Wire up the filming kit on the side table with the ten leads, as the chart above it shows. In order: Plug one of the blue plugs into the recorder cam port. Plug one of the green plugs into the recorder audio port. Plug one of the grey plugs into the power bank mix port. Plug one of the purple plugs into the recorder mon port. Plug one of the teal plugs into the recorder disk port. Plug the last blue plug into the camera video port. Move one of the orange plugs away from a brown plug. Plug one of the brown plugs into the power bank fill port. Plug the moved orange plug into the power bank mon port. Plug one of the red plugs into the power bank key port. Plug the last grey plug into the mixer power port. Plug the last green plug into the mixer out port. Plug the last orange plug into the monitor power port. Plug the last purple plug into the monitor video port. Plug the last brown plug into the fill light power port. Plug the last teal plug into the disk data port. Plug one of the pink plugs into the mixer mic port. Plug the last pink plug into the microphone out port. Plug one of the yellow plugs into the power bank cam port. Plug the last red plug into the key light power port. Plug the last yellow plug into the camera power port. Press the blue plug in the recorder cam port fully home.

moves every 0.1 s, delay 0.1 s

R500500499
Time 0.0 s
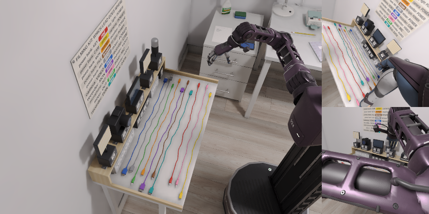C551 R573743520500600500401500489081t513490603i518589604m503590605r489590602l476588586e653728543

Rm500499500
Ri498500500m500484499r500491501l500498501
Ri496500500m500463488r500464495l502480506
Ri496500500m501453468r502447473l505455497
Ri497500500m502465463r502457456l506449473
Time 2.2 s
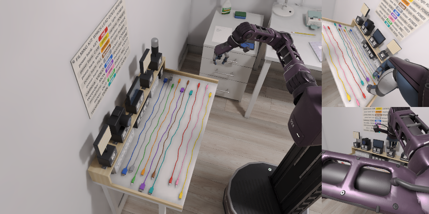C551 R573743520500600500401500489011t513522604i513555604m505536562r491534555l482533550e653729543

Rt499495502i499507502m500500501r500500501l500500501
hold
hold
Rt500497500
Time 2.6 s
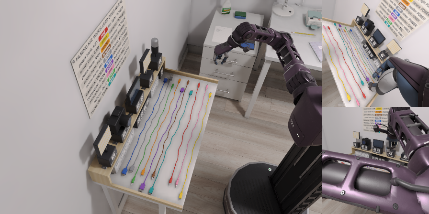C551 R573743520500600500401500489010t513523604i513555605m505536562r492534555l482533550e653729543

hold
R500499498
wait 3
R500498498
R500494498e500494500
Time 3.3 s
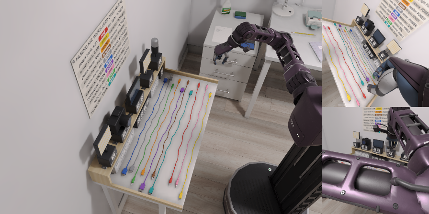C551 R574742520500600500401500489014t513520604i513558606m505536562r492534555l482533550e653728543

R499488499e501487500
R499481499e501481500
R500476499e500478500
R500472499e499476500
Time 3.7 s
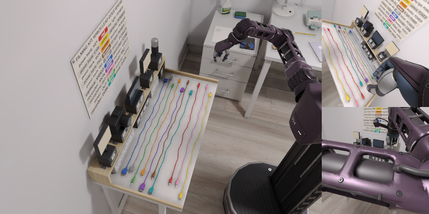C551 R573735520500600500401500489014t513520604i513558606m505536562r492534555l482533550e652721543

R500472499e499475500
R500473498e500475500
R500476498e500476500
R500477499e500477500
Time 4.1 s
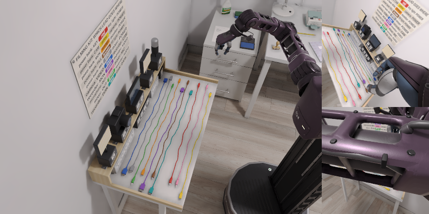C551 R573724520500600500401500489014t513520604i513558606m505536562r492534555l482533550e652711543

R500479499e501479500
R500480499e501481500
R500481498e501481500
R500479499e501480500
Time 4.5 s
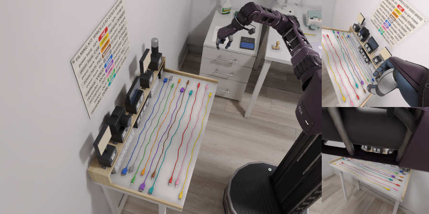C551 R573716520500600500401500489014t513520604i513558606m505536562r492534555l482533550e652703543

R500478499e501479500
R500479499e500480499
R500478498e500478500
R500479498e501479500
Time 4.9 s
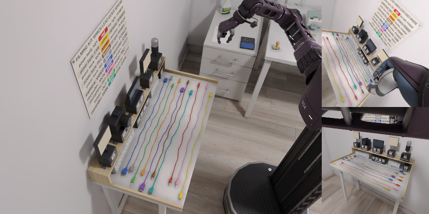C551 R573708520500600500401500489014t513520604i513558606m505536562r492534555l482533550e652696543

R500479498e500479500
R500479499e500480499
R500483499e502480500
R500487499e503482499
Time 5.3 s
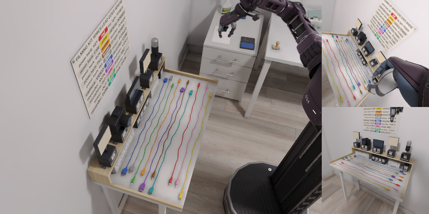C551 R573699520500600500401500489014t513520604i513558606m505536562r492534555l482533550e652685543

R500493499
hold
hold
hold
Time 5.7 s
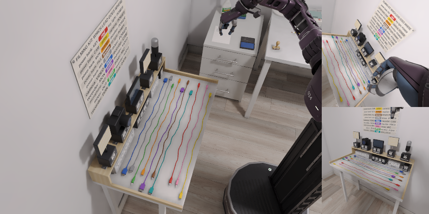C551 R574697520500600500401500489014t513520604i513558606m505536562r492534555l482533550e653683543

hold
hold
B504498501
B515493504
B528487508
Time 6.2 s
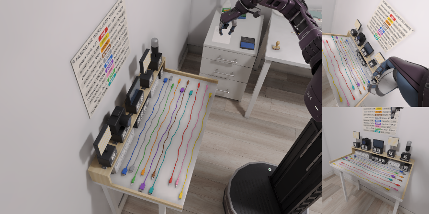C551 R573697520500600500401500489014t513520604i513558606m505536562r492534555l482533550e650683544

B540483512
R492503500 B548479515
B553477516
B553476516
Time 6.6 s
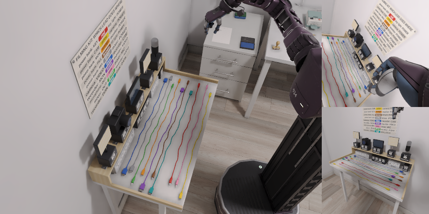C551 R549697522500600500401500485014t513520604i513558606m505536562r492534555l482533550e623683549

B550478515
B545480513
B536484510
B524489507
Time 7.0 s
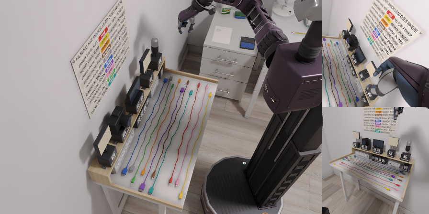C551 R522697523500600500402500480014t513520604i513558606m505536562r492534555l482533550e598683553

B511496504
hold
hold
hold
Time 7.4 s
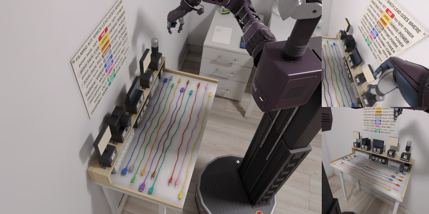C551 R518697523500600500402500479014t513520604i513558606m505536562r492534555l482533550e595683554

hold
hold
hold
hold
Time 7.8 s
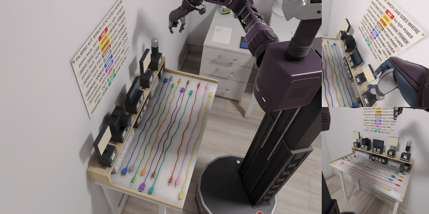C551 R517697523500600500402500480014t513520604i513558606m505536562r492534555l482533550e594683554

hold
hold
hold
hold
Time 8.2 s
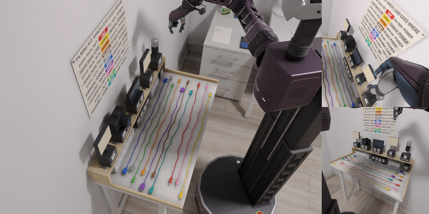C551 R518697523500600500402500479014t513520604i513558606m505536562r492534555l482533550e594683554

R500501499
R499503502500502499500
R498508506501504499500
R496513510502506498500
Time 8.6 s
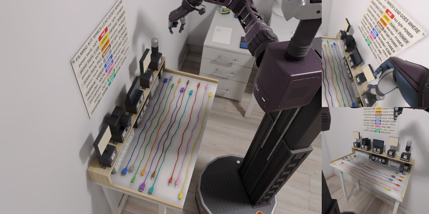C551 R517698524501600500402501481014t513520604i513558606m505536562r492534555l482533550e595683554

R495518514502508497500e502508500
R495524518502509497500e501510499
R495529522503511496500e502513499
R496535525505512495500e502512499
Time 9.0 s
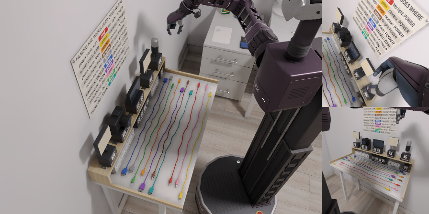C551 R515707531505600502400505492014t513520604i513558606m505536562r492534555l482533550e595687553

R498540526506513494500e500514498
R500545527507514494500e502515498
R502549527508514493500e500517497
R504553526509513493500e499519496
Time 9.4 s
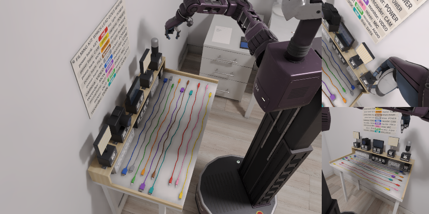C551 R515724543514599509402513512014t513520604i513558606m505536562r492534555l482533550e595693553

R506554523510511493500e498520495
R509555521512510492500e497520495
R511556518513509492500e496521494
R511555514514506492500e495521493
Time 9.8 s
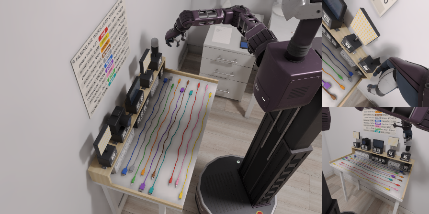C551 R518746553527594520407521530014t513520604i513558606m505536562r492534555l482533550e594701550

R511552510514503492500e494521492
R511550507515501493500e493520492
R510546503515499494500e492520491
R508541500515496495500e492518491
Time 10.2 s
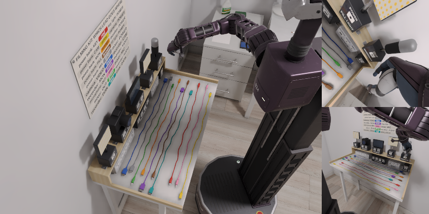C551 R523767558538585537411523539014t513520604i513558606m505536562r492534555l482533550e591709547

R506536498515494496500e491516491
R504531496514493497500e491514492
R502527494513492497500e490512492
R500522493512491498500e491511492
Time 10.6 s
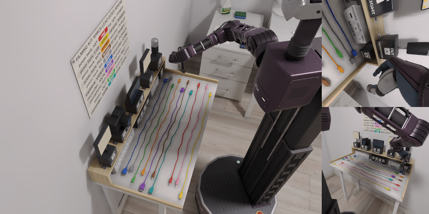C551 R525781558538573556409520536014t513520604i513558606m505536562r492534555l482533550e587715544

R498517493511491499500e492509493
R497514493509492499500e493508494
R497511494507493500500e493506495
R498508494506494500500e495504496
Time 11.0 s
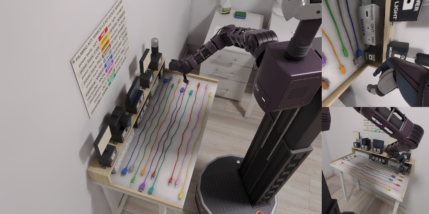C551 R524788556532563570405517527014t513520604i513558606m505536562r492534555l482533550e584719541

R498505495504495500500e496502497
R499503497503497500500e498502498
R499501498
hold
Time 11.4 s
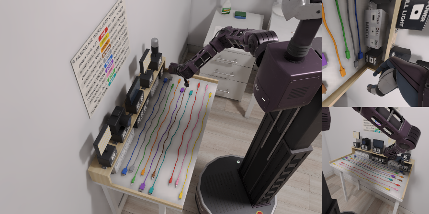C551 R523790555527559576404516522014t513520604i513558606m505536562r492534555l482533550e583720540

hold
R496504497500497500500
R490509495500494500500
R483515493500488500500
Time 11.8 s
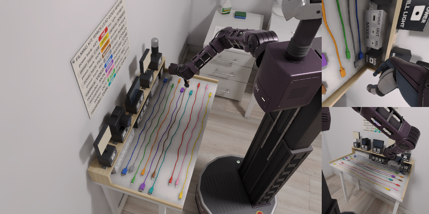C551 R522791554525559576403516520014t513520604i513558606m505536562r492534555l482533550e583721539

R478520491500483500500
R477522490500481500500
R478521491500482500500
R482516493500486500500
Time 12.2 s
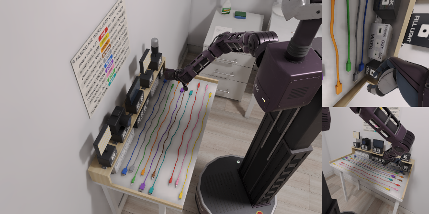C551 R512799551508559580401516498014t513520604i513558606m505536562r492534555l482533550e580726534

R488511494499491500500
R494505496
hold
hold
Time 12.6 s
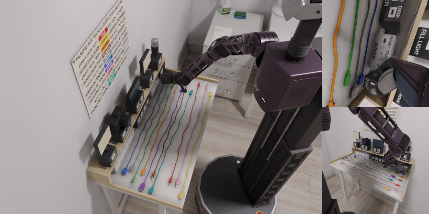C551 R507803550499560580402516487014t513520604i513558606m505536562r492534555l482533550e579728532

R500499500
hold
hold
hold
R499507505
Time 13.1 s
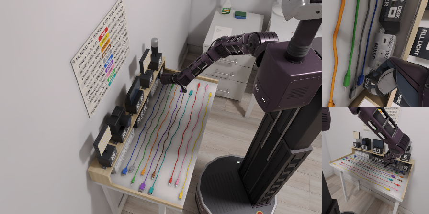C551 R507803550499560580402516487014t513520604i513558606m505536562r492534555l482533550e579728532

R498514510501501500500
R498518510
R498517505
R499514501
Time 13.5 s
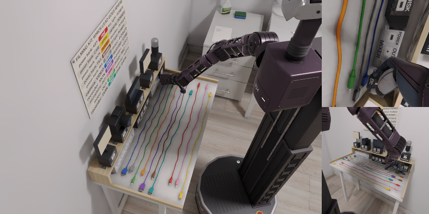C551 R507809553500559581402516488014t513520604i513558606m505536562r492534555l482533550e577731529

R499509500
R500505500
R501501499
R505499497
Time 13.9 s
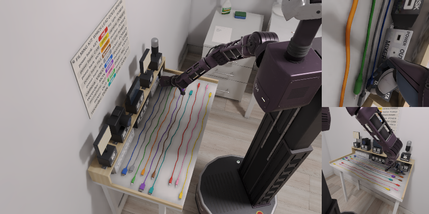C551 R506813554500559581402516488014t513520604i513558606m505536562r492534555l482533550e576734525

R509499496
R511498496
R511496496
R508489497500502501500
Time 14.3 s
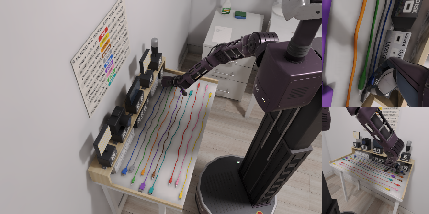C551 R510812552500559581402516488014t513520604i513558606m505536562r492534555l482533550e579733527

R504482497500506502500
R498483497500514504500
R492487497500521506500
R489491496501523506500
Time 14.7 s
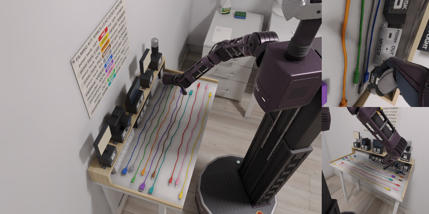C551 R510806552510560579401510505014t513520604i513558606m505536562r492534555l482533550e579732527

R489493496501522506500
R492495496501516505500
R495496497501510503500
R497497498
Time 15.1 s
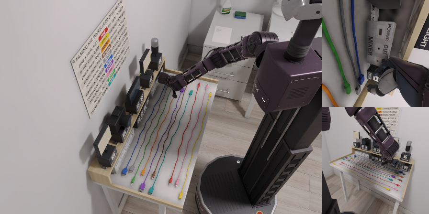C551 R507804550525560576404504529014t513520604i513558606m505536562r492534555l482533550e573736520

R499498499
hold
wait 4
R501499500
hold
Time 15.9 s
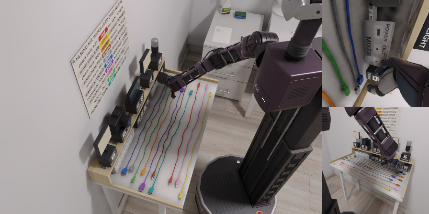C551 R507804550526560576405504530014t513520604i513558606m505536562r492534555l482533550e572736520

hold
hold
R502506507500499500500
R504514513500497500500
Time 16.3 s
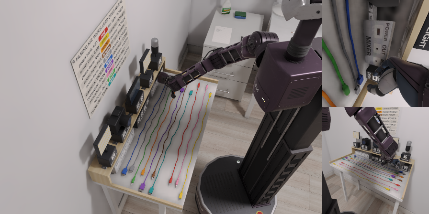C551 R507804552525560576404504529014t513520604i513558606m505536562r492534555l482533550e572736520

R504520512500496500500
R502521507500497500500
R501517503
R500512500
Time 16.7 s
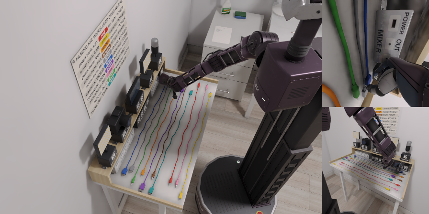C551 R508813556523560577403504526014t513520604i513558606m505536562r492534555l482533550e570738515

R500506499
hold
hold
hold
Rt502505500i501494500
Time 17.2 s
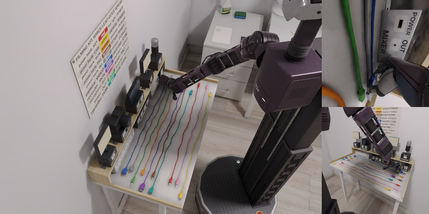C551 R508814555523560577403504526015t511520604i512558605m505536562r492534555l482533550e569739513

R501502499
Ri501493500
Rt502505500i501492499
Ri501491499
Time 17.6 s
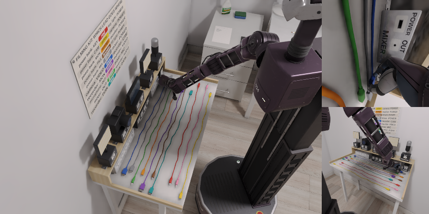C551 R507814555522560577403503525011t511523604i512557606m505536562r492534555l482533550e569739513

Rt501505500i501490499
Rt502506500
Rt502503499i501493498
Rt503513497i503483495m500500499r500500499l500500499
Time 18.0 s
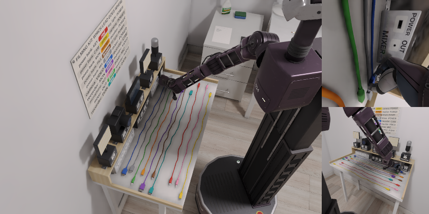C551 R507814555522560577403503525008t511524605i512554607m505536562r492534555l482533550e569739513

Rt504522492i505474490m500500497r500500497l500500498
Rt505528489i506468486l501500498
Rm500500497l501501498
Rm500500497r500500498l501501498
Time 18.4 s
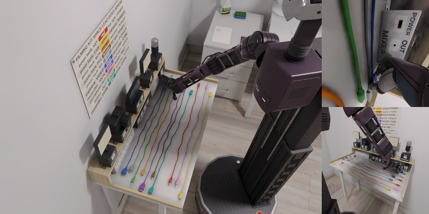C551 R507814555522560577403503525006t511526605i513552607m505536559r492534553l482533548e569739513

Rr500500498
Rm500500497r500500498l500500498
hold
Rt505527489m500500498r500500498l500500498
Rm500500498r500500498
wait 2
Ri504477491m500501499r500501499l501498501
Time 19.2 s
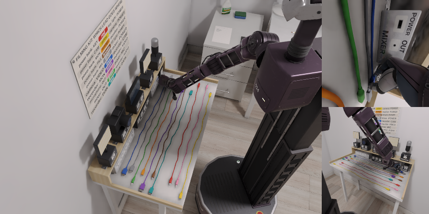C551 R507814555522560577403503525006t510526605i513552607m505537554r492534549l482534544e569739513

hold
hold
hold
hold
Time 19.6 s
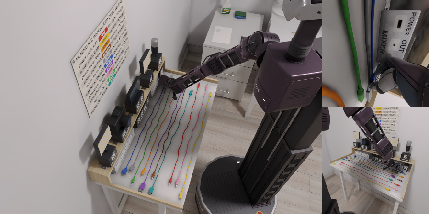C551 R508813555522560577403503526006t511527604i514553607m505538553r492535548l483532545e569739513

Ri502484495
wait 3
R500503500
hold
hold
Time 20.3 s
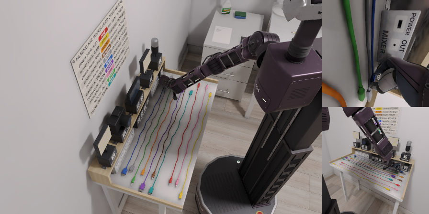C551 R508814555522560577403503525005t510528604i513555607m505538553r492535548l483532545e569739513

R500499500
R500495499500499500500
R501488491500497500500e511494517
R503481480500494500500t505521491e516492523
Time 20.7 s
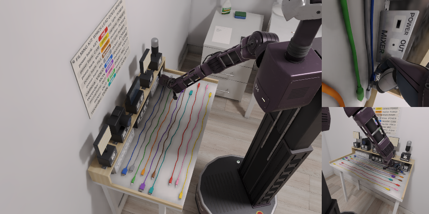C551 R508812554521560577403503524004t511532603i514558608m505538553r492535548l483532545e571738516

R506481462500487500500t504520491i502481495e522492524
R508484448500480500500i502482495
R507488439500474500500i501483496
R503490438500470500500t504519492i501483496
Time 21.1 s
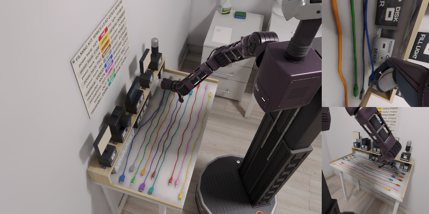C551 R510805536500560580400503498003t511533603i514559608m505538553r492535548l483532545e580735525

R498492440501468500500t504518492i501483496
R494493443501467500500
R490494446500467500500
R487493447500467500500
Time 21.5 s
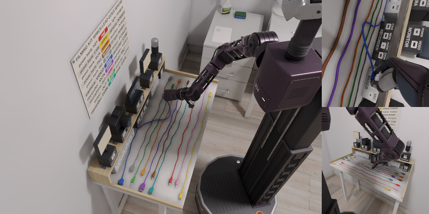C551 R507802512466560572411503455003t511534603i514560608m505538553r492535548l483532545e582734528

R484493447500467500500e488493502
R482494447500467500500e484494500
R479493446500467500500
R477492444500468500500
